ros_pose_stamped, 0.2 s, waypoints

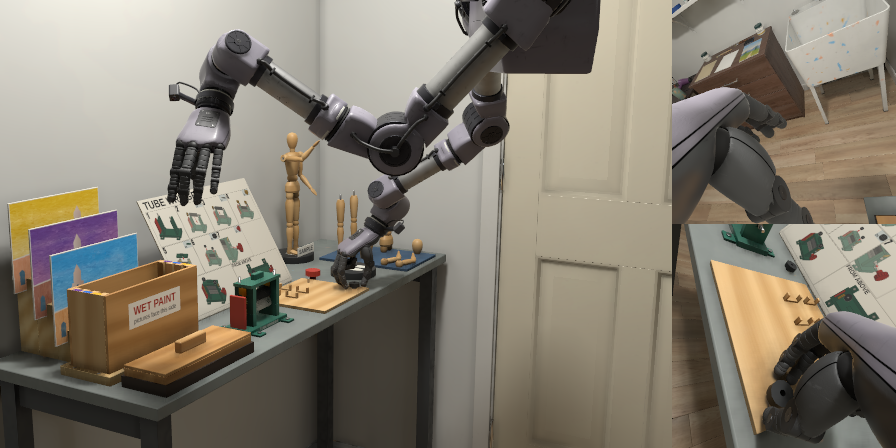R 292 -508 24, 0 0 -100, 96 26 0, 33, tips 14 23 124, 23 71 125, 5 71 126, -11 40 66, -27 38 59. L 597 197 373, 12 -2 -99, -13 -99 0, 96, tips 15 12 123, 26 -105 124, 5 -106 125, -16 -106 122, -40 -102 103. Base. Camera 386 1619 601, -2 -98 -20, -100 2 0
right_pose: {position: {x: 0.2917, y: -0.5075, z: 0.0243}, orientation: {x: -0.607, y: -0.795, z: 0.000, w: 0.002}}
right_gripper: {position: 0.0330}
right_thumb: {thumb_x: 0.0145, thumb_y: 0.0230, thumb_z: 0.1242}
right_index: {index_x: 0.0227, index_y: 0.0713, index_z: 0.1255}
right_middle: {middle_x: 0.0050, middle_y: 0.0708, middle_z: 0.1256}
right_ring: {ring_x: -0.0113, ring_y: 0.0398, ring_z: 0.0659}
right_little: {little_x: -0.0270, little_y: 0.0375, little_z: 0.0591}
left_pose: {position: {x: 0.5974, y: 0.1974, z: 0.3733}, orientation: {x: 0.996, y: -0.065, z: 0.059, w: 0.005}}
left_gripper: {position: 0.0960}
left_thumb: {thumb_x: 0.0150, thumb_y: 0.0120, thumb_z: 0.1231}
left_index: {index_x: 0.0259, index_y: -0.1054, index_z: 0.1244}
left_middle: {middle_x: 0.0050, middle_y: -0.1062, middle_z: 0.1253}
left_ring: {ring_x: -0.0161, ring_y: -0.1064, ring_z: 0.1217}
left_little: {little_x: -0.0397, little_y: -0.1020, little_z: 0.1032}
base: {forward: 0.0000, left: 0.0000, turn_left: 0.000}

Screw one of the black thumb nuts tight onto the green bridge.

right_pose: {position: {x: 0.2915, y: -0.5075, z: 0.0247}, orientation: {x: -0.609, y: -0.793, z: 0.001, w: 0.001}}
right_gripper: {position: 0.0185}
right_thumb: {thumb_x: 0.0151, thumb_y: 0.0295, thumb_z: 0.1242}
right_index: {index_x: 0.0214, index_y: 0.0622, index_z: 0.1255}
right_middle: {middle_x: 0.0050, middle_y: 0.0613, middle_z: 0.1257}
right_ring: {ring_x: -0.0114, ring_y: 0.0400, ring_z: 0.0657}
right_little: {little_x: -0.0269, little_y: 0.0375, little_z: 0.0583}
left_pose: {position: {x: 0.5972, y: 0.1976, z: 0.3729}, orientation: {x: 0.996, y: -0.065, z: 0.059, w: 0.005}}
left_thumb: {thumb_x: 0.0150, thumb_y: 0.0119, thumb_z: 0.1231}
base: {forward: 0.0000, left: 0.0001, turn_left: 0.000}
